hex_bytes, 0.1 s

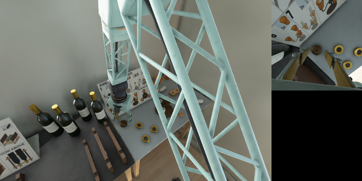R -93 719 443, 0 100 0, 96 0 -29, 76. Base. Camera 780, 0 69 72, 100 0 0

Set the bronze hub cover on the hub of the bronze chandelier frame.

7FE800827800800800912800800800
